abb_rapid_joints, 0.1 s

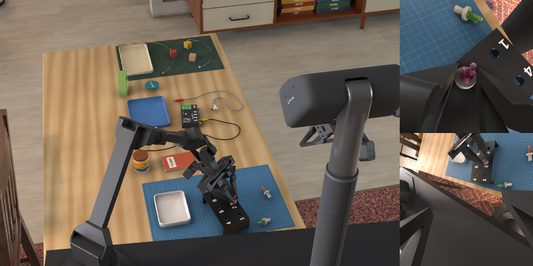R joints 57 -14 113 20 40 -167, 253 -98 1071, 18 67 -72, 59 -66 -47, 66. L joints 39 39 91 44 58 65, 350 85 798, -36 -46 -81, -80 60 1, 19. Camera -881 284 2050, 78 -7 -63, -10 -100 -1
T_ROB_R: MoveAbsJ [56.5,-13.8,113.1,19.8,39.9,-166.8], vmax, fine, tool0;
T_ROB_R: g_MoveTo 66.0;
T_ROB_L: MoveAbsJ [38.6,39.1,90.9,43.8,58.3,65.3], vmax, fine, tool0;
T_ROB_L: g_MoveTo 18.7;

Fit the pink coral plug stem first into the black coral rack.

T_ROB_L: MoveAbsJ [37.2,40.1,90.9,47.4,59.9,61.5], vmax, fine, tool0;
T_ROB_L: g_MoveTo 8.7;
